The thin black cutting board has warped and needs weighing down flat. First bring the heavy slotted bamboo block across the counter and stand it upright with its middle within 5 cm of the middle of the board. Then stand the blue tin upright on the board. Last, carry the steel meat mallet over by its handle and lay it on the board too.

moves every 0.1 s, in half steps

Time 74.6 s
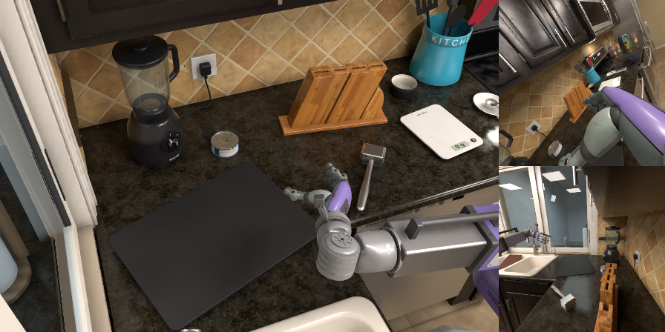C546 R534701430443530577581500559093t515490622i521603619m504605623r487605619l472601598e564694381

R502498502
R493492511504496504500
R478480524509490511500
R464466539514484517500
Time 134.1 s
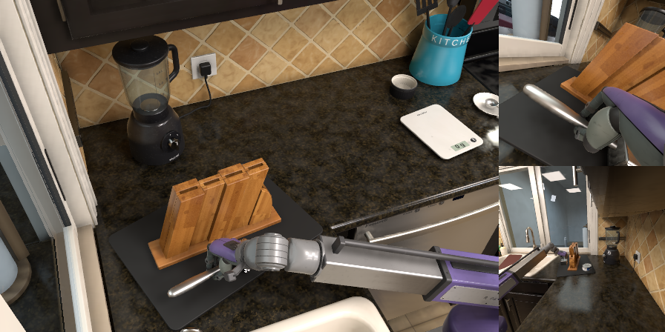C546 R479772417471595490440490579002t513538620i520558622m505552621r488551618l472556607e537736404

R502508502t504529485i500483494r501500500l501498499
Rt504527485l501496499
hold
Rt505527486m500495498l501500500
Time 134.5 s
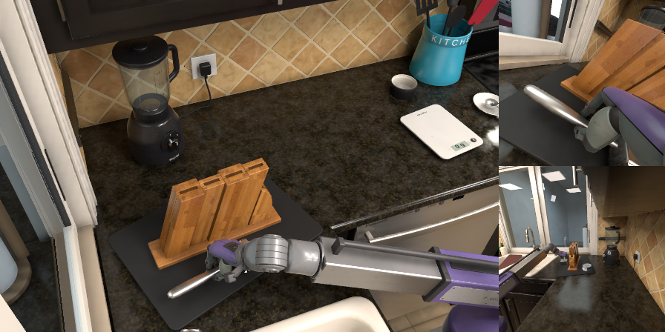C546 R479773417471595490440490579001t513539620i520558622m505553620r489551618l473555607e537737404

hold
hold
Rt502514494i500491497m500499499l499499500
Rt499500500i500501500m500501500l500499500
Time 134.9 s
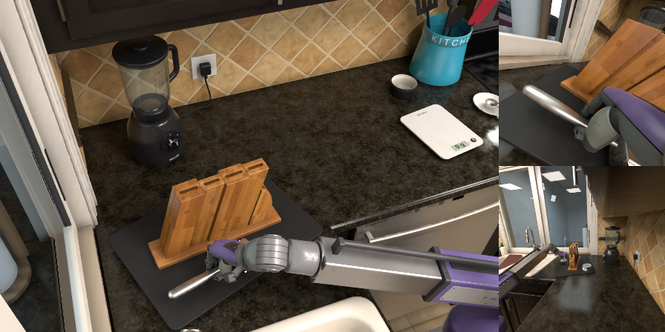C546 R479773417471595490440490579001t513539620i521559622m505551620r489552618l473557607e537737404

Rt500499500r500501500l499500500
Ri500501500m500502500l499501500
Rt500500499r500502500l501498499
Rt500500499i500501500m500502500r500502500l500501500
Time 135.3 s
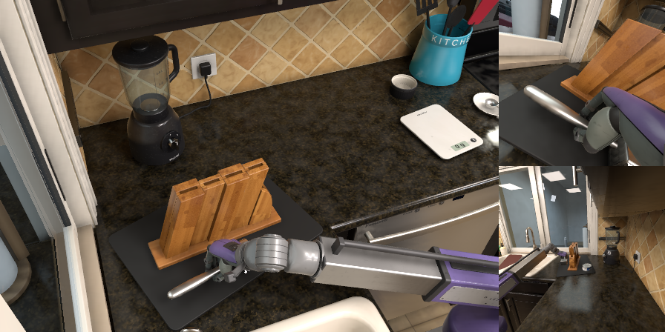C546 R479773417471595490440490579005t513536621i520560622m504553620r489553618l473557607e537737405

Rt500496500i500505501m500506501r500506500l500505500
Rt501491501i500509501m500511502r500511501l499512501
Rt502486501i500512501m500510501r499514501l499514501
R504494500t503483500i500511500m500515501r499517501l500513500
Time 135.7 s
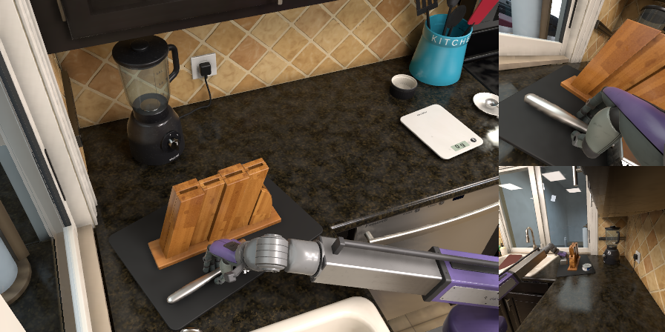C546 R479773417471595490440490579026t514525621i521571623m504564622r488565619l473569608e537737405

R508480503t502486500i500511500m500515501r500511501l500513499
R514460505t500490500i500510500m500516501r500513501l500511498
R520442506t500492501i500511500m500513501r500513500l500511498
R526430504t499491500i500511499m500512500r499514500l499511497
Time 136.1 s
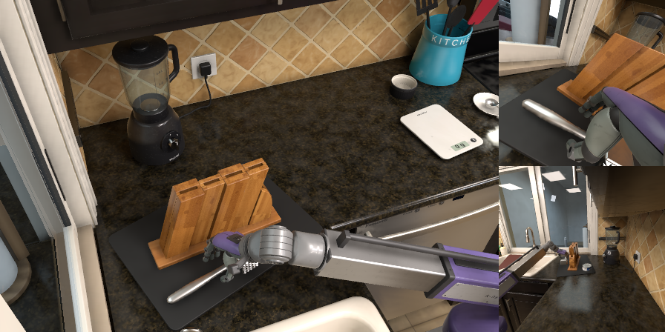C546 R482765418471595490440490579056t515512622i521584623m504582623r488582620l473583606e539731405

R534426497t500490500i500511499m500512500r500513500l499510497
R541424488t500489500i501510499m500511500r500511500l499510496
R548428481
R550430477t500496500
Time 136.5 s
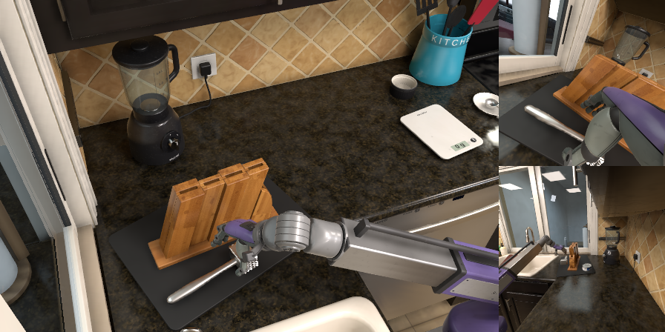C546 R490750415470595490440490579078t515501622i521595622m504594623r488594620l472594602e546719403

R548438479r500502500
R540446480
R532458485
R523470490
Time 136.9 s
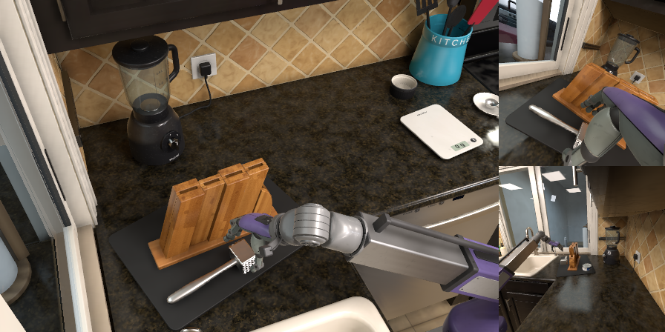C546 R497740411470595490440490579079t515500622i522595622m504595623r488596620l472595602e553709400

R512484497
hold
hold
hold
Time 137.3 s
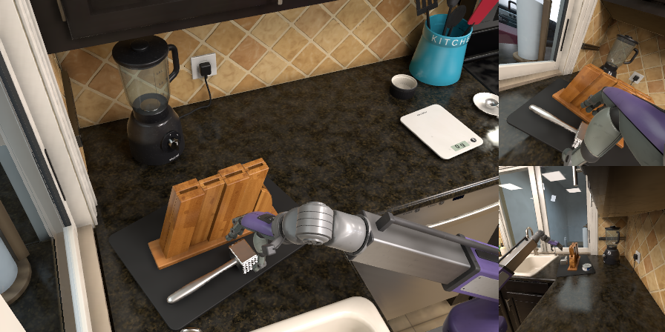C546 R498739411471595490440490579079t515500622i522595622m504595623r488596620l472595602e555708399

hold
hold
hold
R502498502
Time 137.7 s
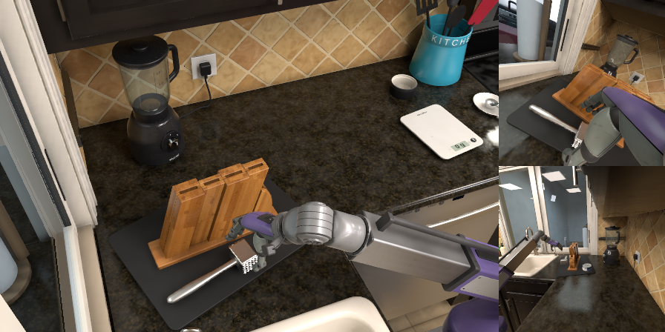C546 R498739411471595490440490579079t515500622i522595622m504595623r488596620l472595602e555708399

hold
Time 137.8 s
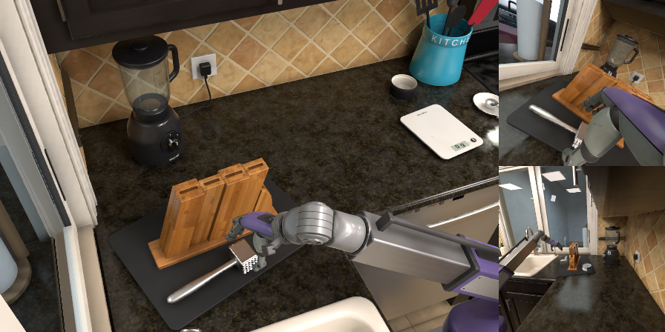C546 R498739411471595490440490579079t515500622i522595622m504595623r488596620l472595602e555708399

hold
hold
hold
hold
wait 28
done
